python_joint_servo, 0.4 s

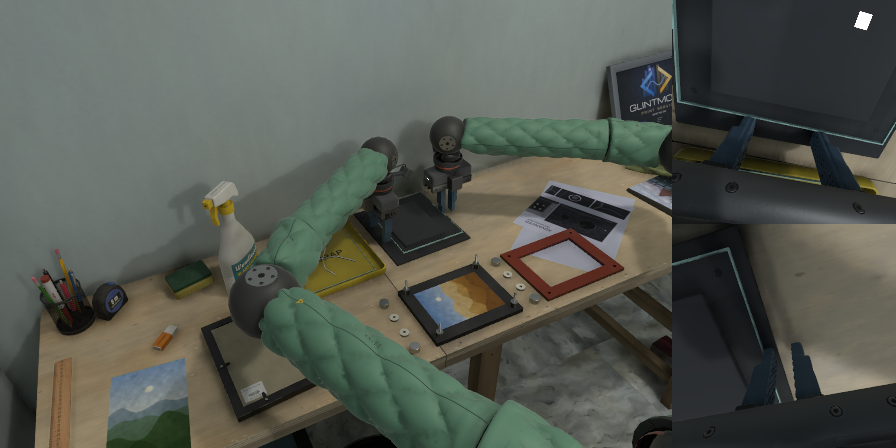R joints 88 30 -88 82 87 -91 -125, 902 -112 23, 0 -2 -100, -5 -100 2, 18. L joints 91 27 -92 80 90 -89 -38, 908 79 23, 0 2 -100, -100 3 0, 60. Torso joints 449. Camera -35 563 844, 75 -29 -60, -42 -90 -9
right.servo_j([1.541, 0.524, -1.538, 1.438, 1.527, -1.593, -2.183])
right.gripper.move(0.018)
left.servo_j([1.585, 0.470, -1.608, 1.404, 1.565, -1.548, -0.671])
left.gripper.move(0.060)
torso.move(0.449)

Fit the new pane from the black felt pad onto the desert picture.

right.servo_j([1.569, 0.524, -1.505, 1.447, 1.551, -1.624, -2.183])
right.gripper.move(0.020)
left.servo_j([1.613, 0.467, -1.575, 1.408, 1.592, -1.583, -0.666])
